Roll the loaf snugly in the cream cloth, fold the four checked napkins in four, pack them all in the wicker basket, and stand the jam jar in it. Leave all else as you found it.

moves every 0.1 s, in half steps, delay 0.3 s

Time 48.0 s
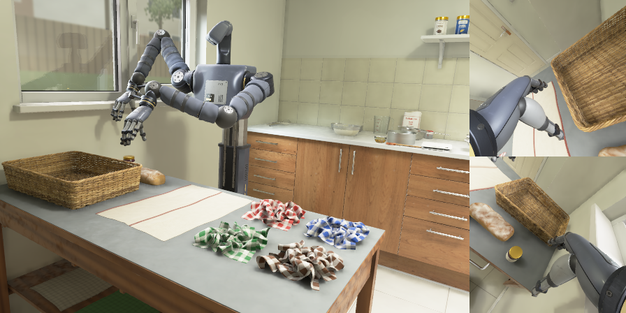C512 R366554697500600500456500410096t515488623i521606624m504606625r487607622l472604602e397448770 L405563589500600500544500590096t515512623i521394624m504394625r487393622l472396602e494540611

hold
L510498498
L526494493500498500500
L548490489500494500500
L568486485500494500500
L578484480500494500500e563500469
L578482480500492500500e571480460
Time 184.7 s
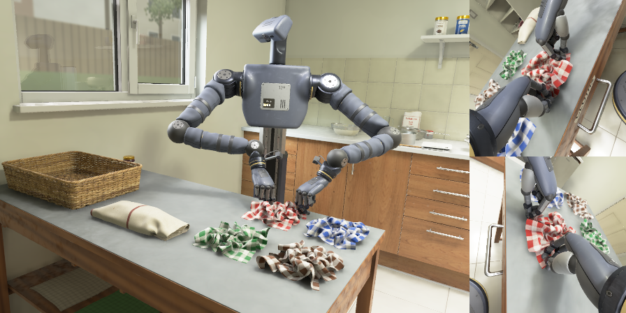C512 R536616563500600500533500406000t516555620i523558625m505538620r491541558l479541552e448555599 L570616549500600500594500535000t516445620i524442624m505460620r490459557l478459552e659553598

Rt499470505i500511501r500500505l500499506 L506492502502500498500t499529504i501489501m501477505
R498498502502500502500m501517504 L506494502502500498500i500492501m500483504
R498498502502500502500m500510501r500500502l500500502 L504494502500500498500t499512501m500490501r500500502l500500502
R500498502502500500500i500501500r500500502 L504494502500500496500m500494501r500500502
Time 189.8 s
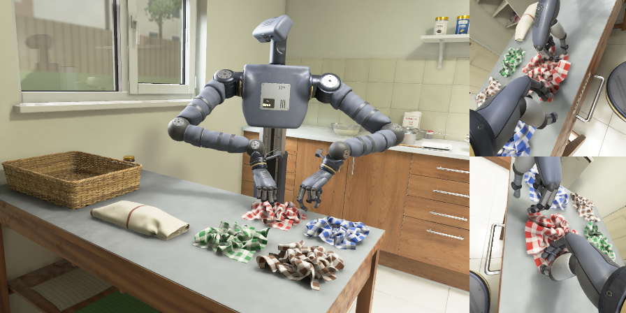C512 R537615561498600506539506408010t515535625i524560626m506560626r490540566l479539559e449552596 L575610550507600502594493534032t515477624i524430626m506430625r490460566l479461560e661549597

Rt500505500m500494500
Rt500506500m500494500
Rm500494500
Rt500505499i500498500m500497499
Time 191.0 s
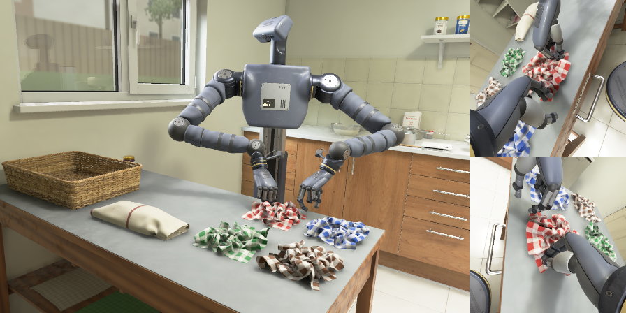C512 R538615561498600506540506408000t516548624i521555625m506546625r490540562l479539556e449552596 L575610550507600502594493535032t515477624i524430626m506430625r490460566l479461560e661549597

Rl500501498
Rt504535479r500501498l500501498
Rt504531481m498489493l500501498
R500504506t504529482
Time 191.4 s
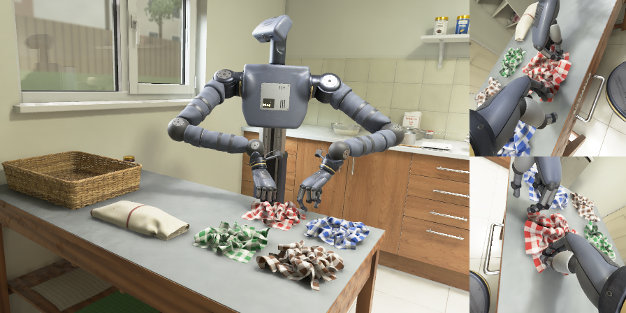C512 R537615560498600506539506408000t517550623i525553625m506545624r490540559l479540553e449552596 L575610550507600502594493534032t515477624i524430626m506430625r490460566l479461560e661549597

R498502506r499501499
R498498504500500498500t503522487i495488494m499495496r499501500
R498494504500500496500t501498498i498501499m501512502r500499502l500500503
R498492502500500492500t499472503i500516501m502529505r500499505l501497505
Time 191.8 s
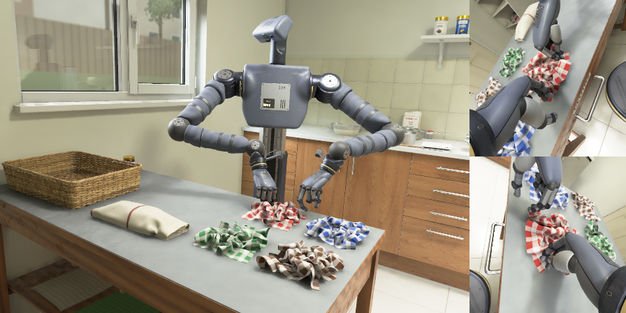C512 R537616561498600506539507408000t516556621i525551624m505540621r491541557l478541551e449552596 L575610550507600502594493534032t515477624i524430626m506430625r490460566l479461560e661549597

R496494502500500488500t499464504i501518501m501530506l501498506
R496498504500500486500t499466505i501516501m501526506r500500503l500500504
R496500504500500486500t499481501i499510500m500514501r500500502l500500503
R496498504500500486500r500500502
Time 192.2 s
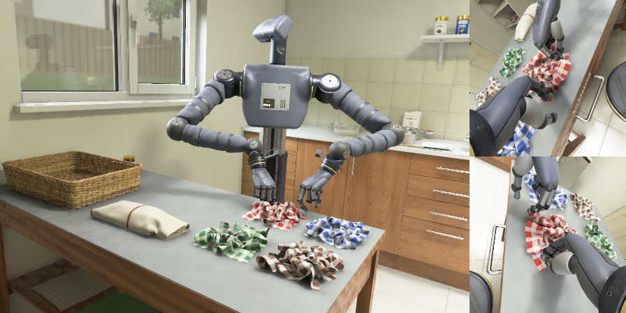C512 R537614561502600506539505408000t517549621i525560625m506550621r490540561l479539555e448552597 L575610550507600502594493534032t515477624i524430626m506430625r490460566l479461560e661549597

R496498502500500486500r500500502
R498498502500498486500r500500502l500500501
R496500504502498486500r500500502e482492514
R496500504502500486500
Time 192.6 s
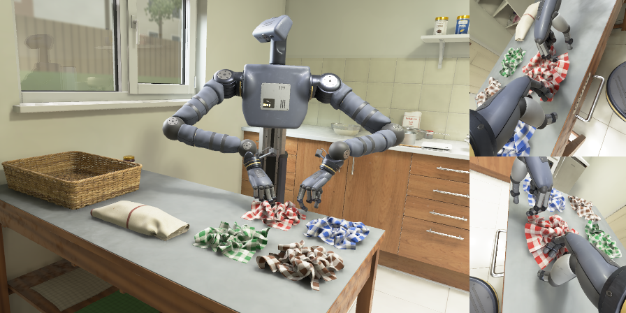C512 R536614562511599506540501408037t515520624i524573625m506573625r490540563l479539559e443552601 L575610550507600502594493534032t515477624i524430626m506430625r490460566l479461560e661549597

R496500504500500486500
R496500504500500486500
R496498504500500486500
R496498504500500486500
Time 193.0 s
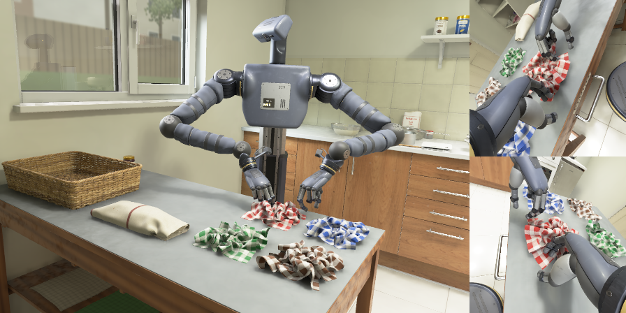C512 R536614563523597507540497409039t515519624i524574625m507574625r490540566l478539560e439551605 L575610550507600502594493535032t515477624i524430626m506430625r490460566l479461560e661549597

R496498502500500486500
R498500502500500488500
R498502502500500490500
hold
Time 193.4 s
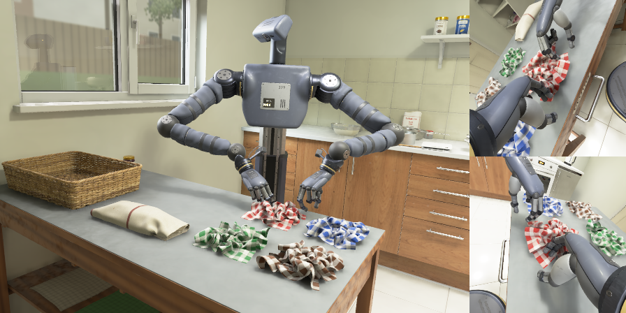C512 R535613564533594507540493409039t515519624i524574625m507574625r490540566l478539560e436551609 L575610550507600502594493534032t515477624i524430626m506430625r490460566l479461560e661549597

hold
hold
R502500498
R504500494
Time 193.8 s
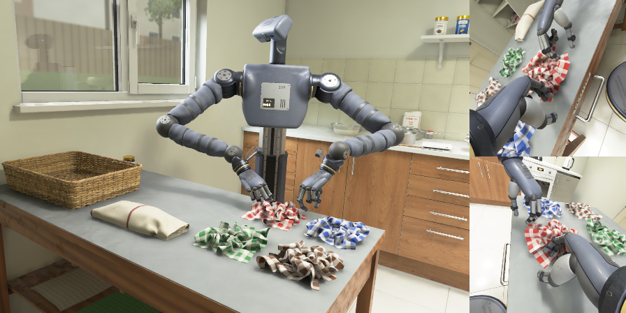C512 R535614564538592506539490409039t515519624i524574625m507574625r490540566l478539560e434552612 L575610550507600502594493534032t515477624i524430626m506430625r490460566l479461560e661549597

R504500488500500498500
R506502486
R506502488
R504504490
R502506494
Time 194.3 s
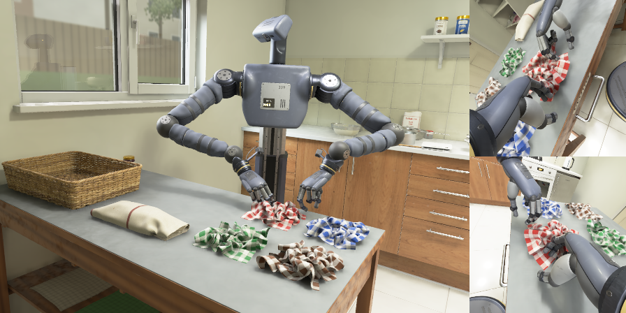C512 R536614563538592507539490409039t515519624i524574625m507574625r490540566l478539560e435552611 L575610550507600502594493534032t515477624i524430626m506430625r490460566l479461560e661549597

R502506498
R500506500
R500504500
hold
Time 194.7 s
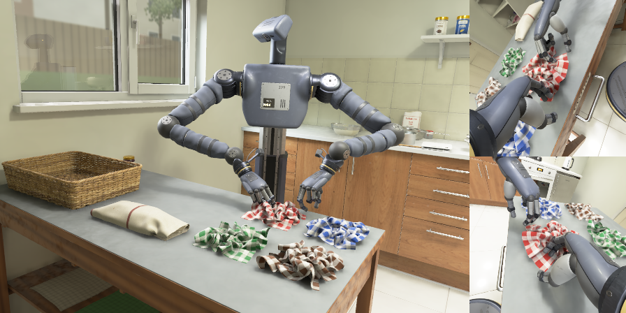C512 R537614560539592506539490409039t515519624i524574625m507574625r490540566l478539560e436552609 L575610550507600502594493534032t515477624i524430626m506430625r490460566l479461560e661549597

Rt499500500
hold
R500504500
hold
R500506500
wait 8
Rt499505500i500495500m500495500
Rt500505500
Rm500495500
Rt500505500i500495500m500495500
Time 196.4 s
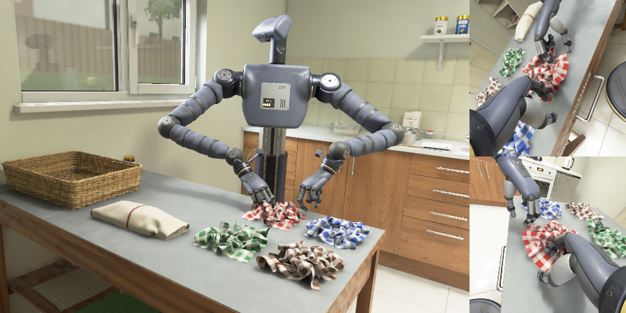C512 R537615560539592507539490409040t515519624i524574625m507574625r490540566l478539560e436552609 L575610550507600502594493534032t515477624i524430626m506430625r490460566l479461560e661549597

Rt500505500
Rt500506500
Rt500507500
hold
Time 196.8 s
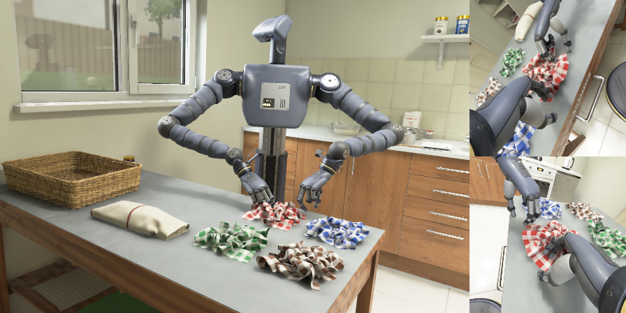C512 R537615560539592507540490409033t515520625i524568625m506568625r490540566l478539560e436552609 L575610550507600502594493534032t515477624i524430626m506430625r490460566l479461560e661549597

R502508498t500506499i499499500m500499500
Rt500512497i499495499m500495499r500500499l501500499
Rt501518495i499492498m499492497r500500497l501500497
Rt500516496
Rt499497501i501505501m500504501r500500502l500500501
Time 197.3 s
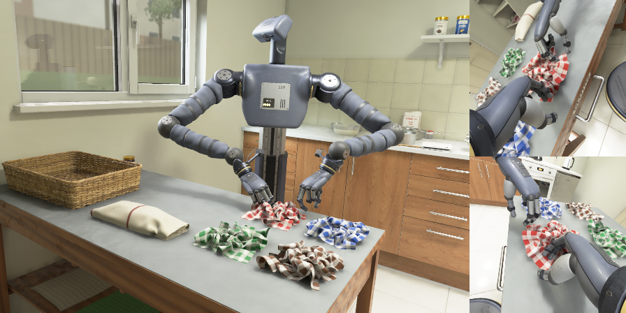C512 R537615560539592507540490409027t516522625i524565625m506565625r490540566l478539560e436552609 L575610550507600502594493534032t515477624i524430626m506430625r490460566l479461560e661549597

Rt499491503i501507502m501507503r500500502l500500502
Rt499491503m501509503r500500502
Rm500508503
Rt499495501m500507502
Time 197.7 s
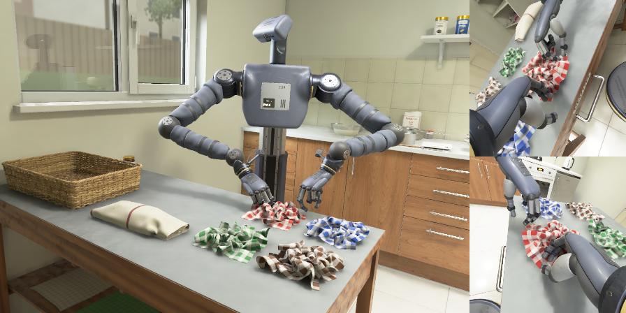C512 R537615560539592507539490409011t516534622i524562624m506560623r490540565l479539558e437553609 L575610550507600502594493535032t515477624i524430626m506430625r490460566l479461560e661549597

Rt499495501m500505502
Rt499495501
Rt499494501
R500500500
R500498500t499494502m500504502
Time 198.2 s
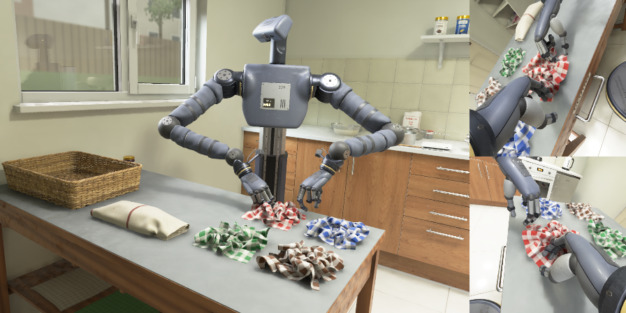C512 R537615560539592506539490409019t516531624i524565625m506566625r490540566l479539559e437553609 L575610550507600502594493535032t515477624i524430626m506430625r490460566l479461560e661549597

R500498500t499490501i500506500m500508501
R500494500498500504500t499488500i500507500m500510500
R500492500496500508500t499488500m500506499
R504494498496500514500t500496500m500499499
R504496498494498518500t501503500m500496499
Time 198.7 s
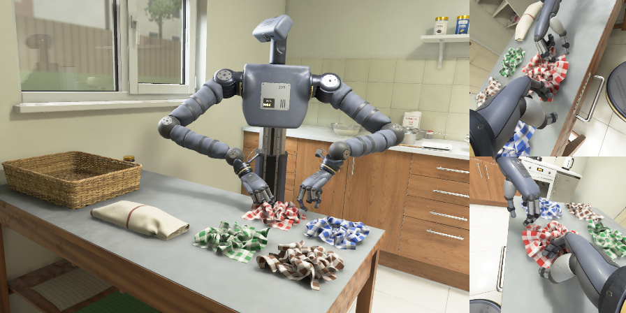C512 R537615560539592506539490409027t515526625i524566626m506570627r490540566l479539559e437552609 L575610550507600502594493534032t515477624i524430626m506430625r490460566l479461560e661549597

R504498498494498518500t501505500
R504498498494500518500
R504498498494500518500
R504498498494498516500
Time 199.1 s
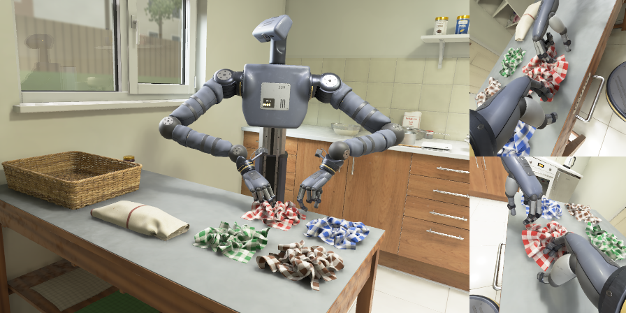C512 R537614560531595504540491409042t514516625i524572625m506575626r490540566l479539559e438552607 L575610550507600502594493534032t515477624i524430626m506430625r490460566l479461560e661549597

R502502498494500514500
R502504498496500510500
R502506500
R500508500500500502500
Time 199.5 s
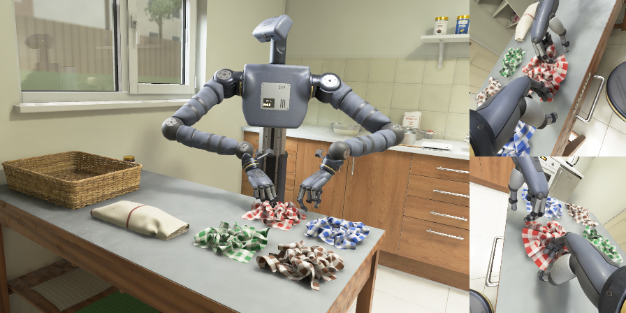C512 R537614559517599500542492410036t515521625i524572625m506573625r490540566l479539559e442553604 L575610550507600502594493534032t515477624i524430626m506430625r490460566l479461560e661549597

R500508502
R500506500
Rt500501499
Ri500501500
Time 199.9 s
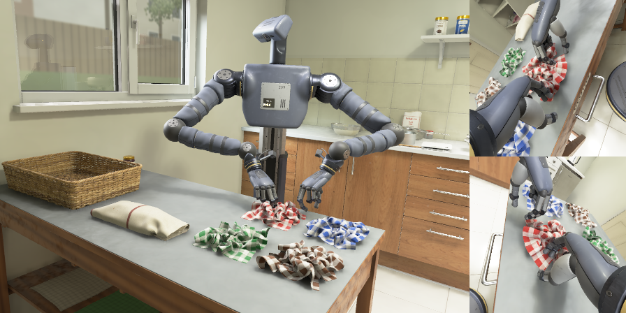C512 R537615559512599498543493410036t515521625i524572625m506573625r490540566l479539559e444554603 L575610550507600502594493534032t515477624i524430626m506430625r490460566l479461560e661549597

hold
R500504500
hold
hold
R500504500t500502500
R500506500
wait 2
Rt500502501
hold
R500508500
R500508500t501502500
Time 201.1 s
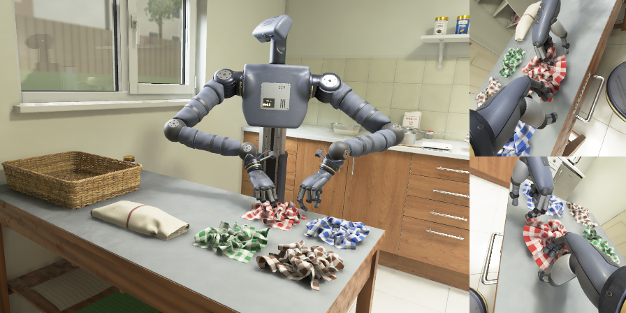C512 R537615559512599498543493410037t515521624i524573625m506573625r490540566l479539559e444554603 L575610550507600502594493534032t515477624i524430626m506430625r490460566l479461560e661549597

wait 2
Rt501507500i500495500m500495500
hold
Ri500494500m500495500
Rt501505499i500499500m500499500
Rt502515497i499495499m500495499r500501499l500500499
Rt503525493i498490497m499490496r500500497l500500498
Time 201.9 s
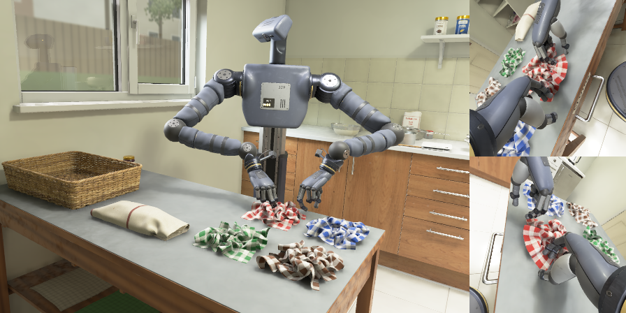C512 R538615559512599499543494410031t514522625i524568626m506568625r490540566l479539559e444554603 L575610550507600502594493534032t515477624i524430626m506430625r490460566l479461560e661549597

Rt503532489i498486496m499487495r500500497l501500497
Rt502518494i499491498m500492497r500500497
Rt500499501i500499500m500500501r500500497l501501497
Rt499493504i500501501r500500497
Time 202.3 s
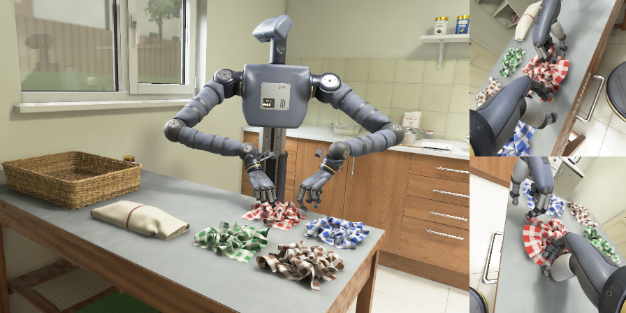C512 R537616559512599499543494410005t516540621i523560624m506560623r490540564l479539558e444554603 L575610550507600502594493534032t515477624i524430626m506430625r490460566l479461560e661549597

Rt499492503i501501501m500503502r500500497l500500498
Rt499493503r500501497l500500498
Rm501502502r500501499l500501499
Rt499494502i500501501r499502500l500501500
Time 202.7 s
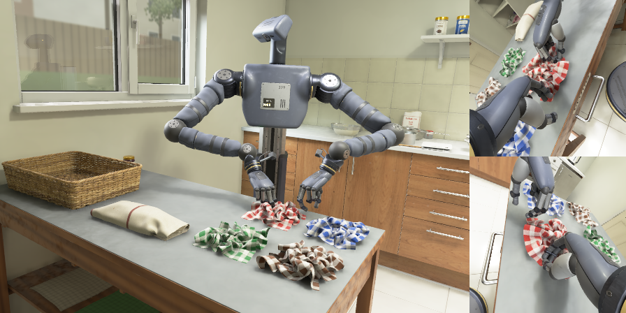C512 R538616559512599498543493410000t516544621i522558624m506557622r490540560l479540554e444555603 L575610550507600502594493535032t515477624i524430626m506430625r490460566l479461560e661549597

R500500500r499501502l500500502
R500498500r500500503
R500494500r500499503l500499503
R500488500t500497501r500499503
R500484502t500498501i500501500m500501501r500500502
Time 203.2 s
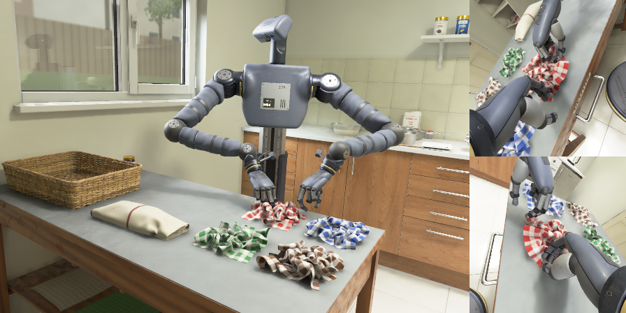C512 R538616559512599498543493410004t516540622i523559625m506558624r490541559l479540554e444555603 L575610550507600502594493535032t515477624i524430626m506430625r490460566l479461560e661549597

R500486502t500495501i501504500m500504501r500500502l501500501
R500490500500498502500t500490501i501509501m500509501r500500502l501500502
R500494498t500487500i500512500m500511500r500500502l500500502
R500496500500498504500m500509500r500500502l500500502
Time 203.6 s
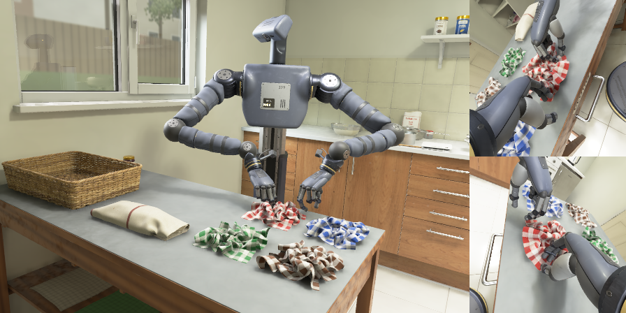C512 R538614559512599498543493410009t515535624i523559625m507560625r490540563l478539557e444554603 L575610550507600502594493534032t515477624i524430626m506430625r490460566l479461560e661549597

R500496500500498504500
R502496500498498504500
R502498500498498504500
hold
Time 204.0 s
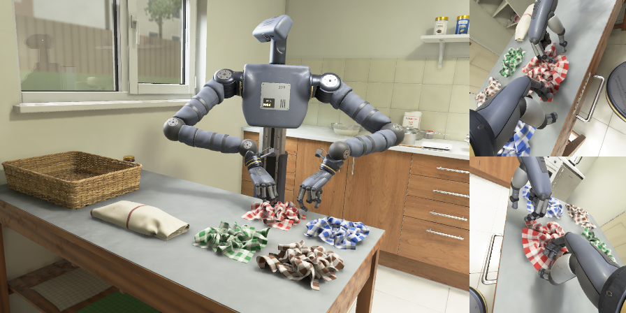C512 R538612559511599498543494410030t515525624i524570626m507569625r490540565l479539559e444553602 L575610550507600502594493534032t515477624i524430626m506430625r490460566l479461560e661549597

R500498500500498502500
R500498500500498502500
hold
hold
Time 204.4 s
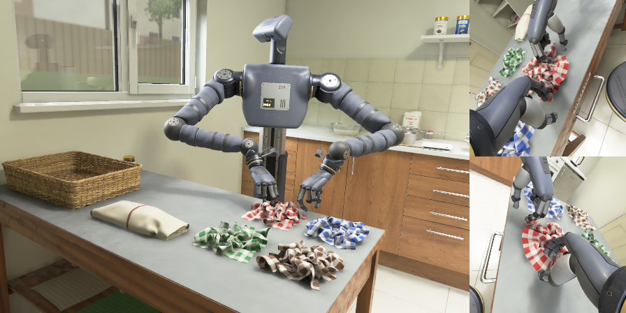C512 R538612559508600498545494411036t515521624i523572625m507572626r490540566l479539560e444553601 L575610550507600502594493534032t515477624i524430626m506430625r490460566l479461560e661549597

Rt500501500m500498499
R498502500502496500500t500503500i500499500
R498504498502492502500t501512498i500495499m499494498r500500498l500500499
R496508496502486502500t500502500i500499500m500499500r500499500l501500500
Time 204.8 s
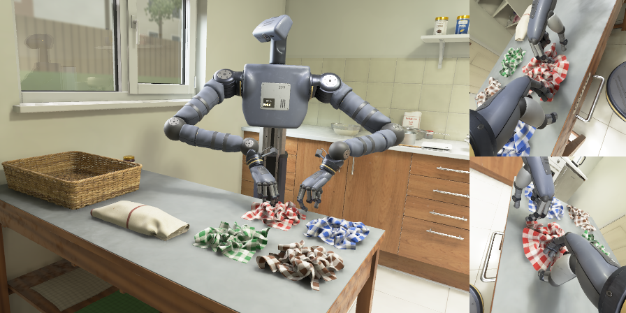C512 R538611559507600498546495411036t515521624i523572625m507572626r490540566l479539560e445552600 L575610550507600502594493534032t515477624i524430626m506430625r490460566l479461560e661549597

R496510496504484502500t501511498i500494499m500495499r500500499l500500499
R498510496504486502500t500496501i500500501m500501501r500500501l500500501
R500510496502490502500t500504500i500498500m500498500r500501500l500500499
R500512498502494500500t499493501i500502500m500502501r500500501l500500501
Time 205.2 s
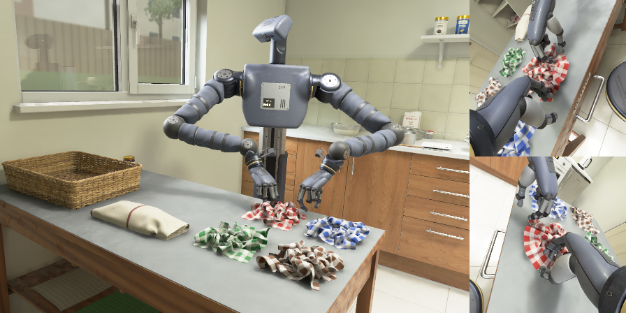C512 R537612558506600499551496414025t515529623i523569625m506568624r490540565l479539559e444551599 L575610550507600502594493534032t515477624i524430626m506430625r490460566l479461560e661549597

R502512498i500501500m500502501
R502510498
R502508500
R500506500
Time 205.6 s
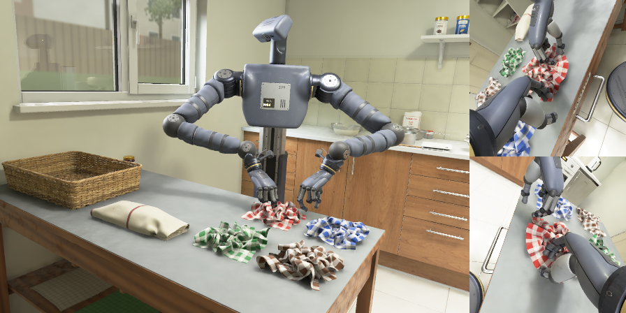C512 R537615558505600502558499418025t515528624i523568625m506568625r490540566l478539559e444549598 L575610550507600502594493534032t515477624i524430626m506430625r490460566l479461560e661549597

Rm500503501
hold
Ri501502501m500504502
Rt501500501
Rm500505502
hold
Ri500502500m500505502
Rm501505502
Rt500507500i500494500m500497501
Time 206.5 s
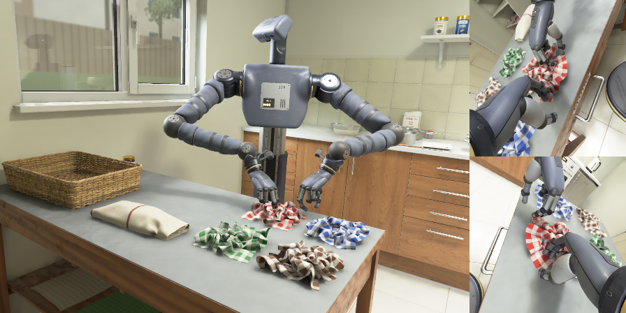C512 R537615557506600502558498419029t515524625i524569626m506568625r490540566l478539560e444549598 L575610550507600502594493534032t515477624i524430626m506430625r490460566l479461560e661549597

Ri500494500m500496501
Rt500507499i500494499m500496500
Rt500506500i500493500m500495500
Rt500505500m500495500
Rt500504500i500495500
Rt500506499i499493499m500495500
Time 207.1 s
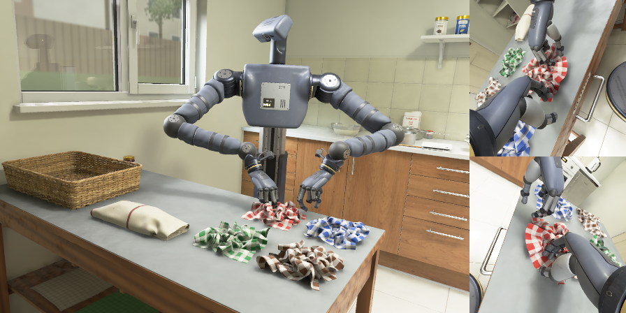C512 R538615557506600501558498419019t515531625i524564625m506565625r490540566l478539560e444549598 L575610550507600502594493535032t515477624i524430626m506430625r490460566l479461560e661549597

Rt500506499i499494499
Rt500507499i500495500m500495500
Ri500496500m500496500
Rt500505500i500496500m500501500
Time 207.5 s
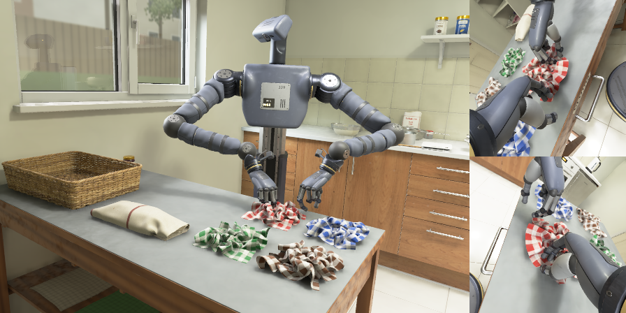C512 R537615557506600502558498419010t515534625i524557625m506560625r490540566l478539560e444549598 L575610550507600502594493535032t515477624i524430626m506430625r490460566l479461560e661549597

Rt500505500i500495499
Rt500506500i500495499
Rt500506499
Ri499499499
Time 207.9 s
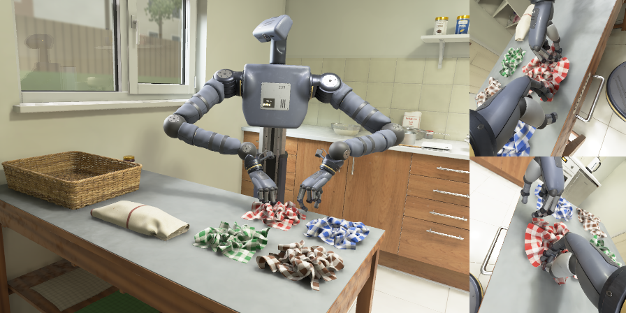C512 R538615557506600502558498419000t515539625i524551625m506557625r490540566l478539560e444549598 L575610550507600502594493535032t515477624i524430626m506430625r490460566l479461560e661549597

Rt502516493i497493497m500493497r500500499l501500498
Rt504530485i495486494m499486494r500500497
Rt506539477i494481491m499483491l501500497
Rt506533480m499486493r500500497
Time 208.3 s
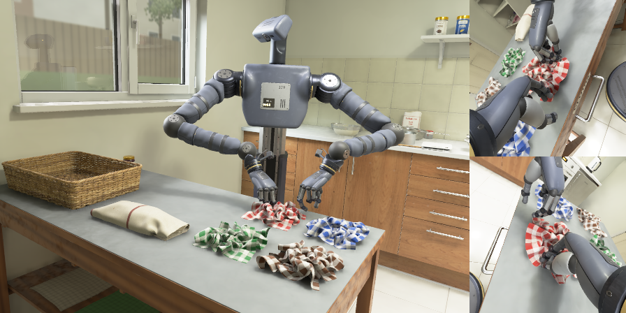C512 R537615557506600502558498419000t514542625i525549625m506559625r490540566l478539560e444549598 L575610550507600502594493534032t515477624i524430626m506430625r490460566l479461560e661549597

Ri496482491r500500497l501500497
Ri495483491r500500497
Rr500500497l500500498
Rr500500497l500500498
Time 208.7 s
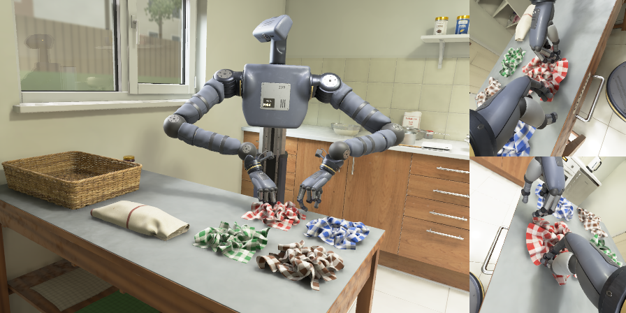C512 R537616557506600502558499419000t514548623i522547625m509555623r490540563l479539557e444550598 L575610550507600502594493534032t515477624i524430626m506430625r490460566l479461560e661549597

R498502502l500500498
R496498504r500501498l500501498
R494490508t506533481
R494482512r499501499l500501499
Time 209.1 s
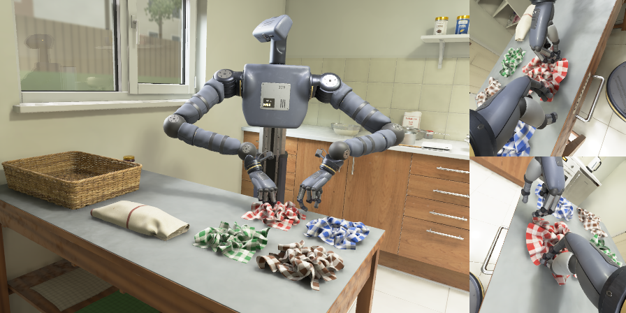C512 R537616557506600502558498419000t514548623i523545624m509555624r491540559l479539554e444550598 L575610550507600502594493534032t515477624i524430626m506430625r490460566l479461560e661549597

R494478514498502500500r499501499l500501499e490488500
R492480518498504502500e490492502
R486482522500508504500r500501499l500501499
R485484524500514504500r500501499
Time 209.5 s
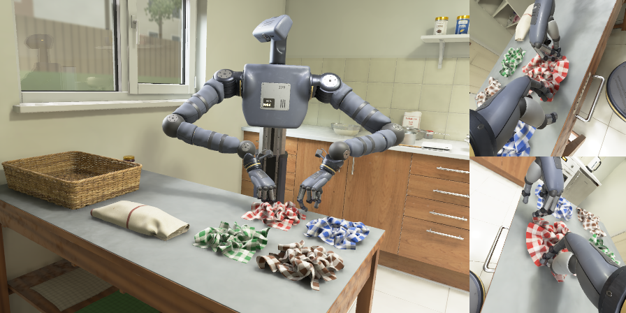C512 R536614559505600502558499418000t514549623i523546624m509556624r490541557l479540552e443549599 L575610550507600503594493534032t515477624i524430626m506430625r490460566l479461560e661549597

R483484526498516504500t505528483i495487493m496486493r500502499
R483484528498516506500i496488493
R485486524500514506500t506528483r500501499
R488490518500510504500t504519489i498491496m500491495r500501498l500501498
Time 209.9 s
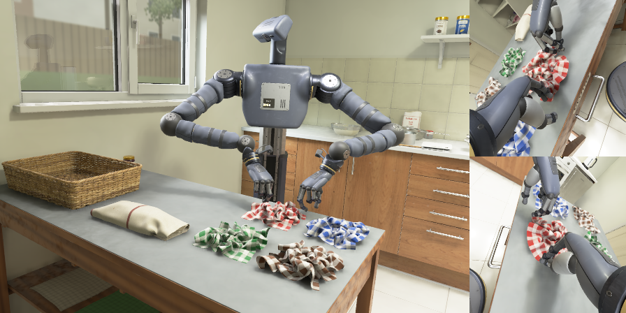C512 R534610563504600501553499415000t514549623i523546624m509556624r490542556l478542551e441548600 L575610550507600503594493534032t515477624i524430626m506430625r490460566l479461560e661549597

R492494512500506502500t504510494i501494498m501495498
Rt502501498i501499500m502499500r500501498
Rt499492502i500504502m502503502
Rr500499502l501499502
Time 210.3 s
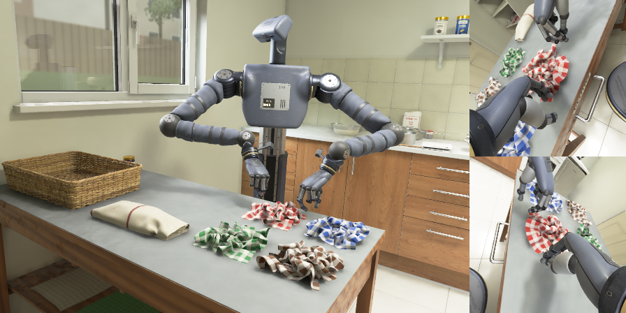C512 R530607568500600500544500410000t513552621i523547624m504555624r490543555l478542550e439550603 L575610550507600502594493534032t515477624i524430626m506430625r490460566l479461560e661549597

Rr500498504l501498504
Rt499492502i501504501m500504501 L500498500500504500500t500504500i500495500m500495500
Rt498480504i503515504m500513502r500499503 L502492496500510502500
Rt499468503i503525504m500521502r500499506l501499505 L504488492500518504500
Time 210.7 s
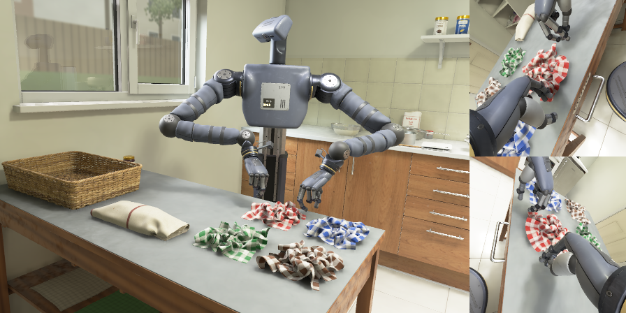C512 R530606569500600500543500410000t515551620i525548625m505555625r490544554l478543549e439550603 L575610550507600502594493534032t515477624i524430626m506430625r490460566l479461560e661549597

Rt500469501i501529501m500520500r500499505l500499504 L506482490498524506500
R502500498t501480500 L506480490498528506500
Rt501491500i498507497r500500502l500500502 L506478488500530506500t500501500
Ri498504498r500500502 L504482488500532506500
